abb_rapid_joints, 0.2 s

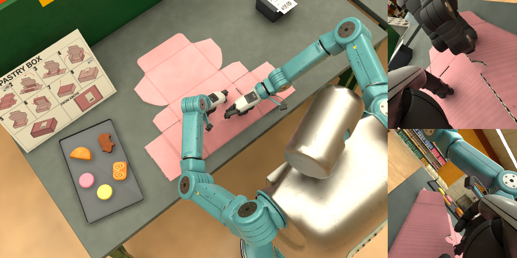R joints 97 35 -128 103 75 13 -6, 465 -17 57, 22 43 -87, 13 87 47, 25, tips 18 19 106, 16 75 108, 6 44 74. L joints 55 10 -48 72 61 -66 -52, 551 -1 14, 16 -2 -99, -7 100 -3, 96, tips 14 13 123, 21 -100 126, 4 -107 125. Torso joints 266. Base. Camera -55 454 1527, 35 -20 -91, -61 -79 -6
T_ROB_R: MoveAbsJ [96.6,35.1,-128.0,103.1,74.5,13.0,-6.2], vmax, fine, tool0;
T_ROB_R: g_MoveTo 25.3;
T_ROB_R: Set_thumb [18.4,19.4,105.7];
T_ROB_R: Set_index [16.4,75.5,107.6];
T_ROB_R: Set_middle [6.0,43.8,74.3];
T_ROB_L: MoveAbsJ [54.6,10.3,-48.0,71.7,61.5,-66.0,-51.8], vmax, fine, tool0;
T_ROB_L: g_MoveTo 96.0;
T_ROB_L: Set_thumb [14.4,13.0,122.6];
T_ROB_L: Set_index [20.6,-100.1,125.9];
T_ROB_L: Set_middle [3.7,-106.6,125.3];
Set_torso [266.3];
Set_base [0.0,0.0,0.0];

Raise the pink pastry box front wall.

T_ROB_R: MoveAbsJ [97.7,33.2,-130.6,100.9,72.5,15.5,-3.1], vmax, fine, tool0;
T_ROB_R: g_MoveTo 26.0;
T_ROB_R: Set_thumb [14.4,18.4,106.7];
T_ROB_R: Set_index [16.4,76.2,107.3];
T_ROB_R: Set_middle [6.0,43.8,73.7];
T_ROB_L: MoveAbsJ [54.4,9.9,-48.5,70.0,61.2,-66.0,-52.2], vmax, fine, tool0;
T_ROB_L: g_MoveTo 86.1;
T_ROB_L: Set_thumb [19.6,4.7,125.7];
T_ROB_L: Set_index [20.6,-102.1,124.9];
T_ROB_L: Set_middle [5.6,-103.7,126.1];
Set_base [0.0,-0.1,0.0];
